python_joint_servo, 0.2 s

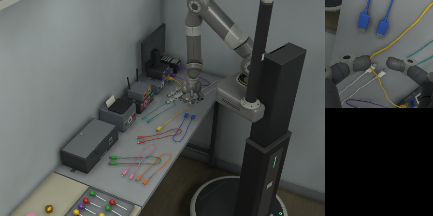R joints -28 43 -14 138 -24 -10 3, 416 63 79, 15 -6 -99, 72 69 7, 24, tips 0 -25 158, 30 122 159, 0 22 160, -30 119 162. Torso joints 897. Base. Camera -971 1521 1523, 60 -54 -60, -66 -75 1
arm.servo_j([-0.485, 0.748, -0.241, 2.417, -0.419, -0.170, 0.056])
arm.gripper.move(0.024)
arm.move_thumb(0.000, -0.025, 0.158)
arm.move_index(0.030, 0.122, 0.159)
arm.move_middle(0.000, 0.022, 0.160)
arm.move_ring(-0.030, 0.119, 0.162)
torso.move(0.897)
base.move(0.000, 0.000, 0.000)

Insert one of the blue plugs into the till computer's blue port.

arm.servo_j([-0.642, 0.775, -0.262, 2.480, -0.218, -0.220, 0.210])
arm.gripper.move(0.023)
arm.move_index(0.030, 0.126, 0.156)
arm.move_middle(0.000, 0.023, 0.160)
arm.move_ring(-0.030, 0.124, 0.157)
base.move(0.000, 0.000, 0.001)
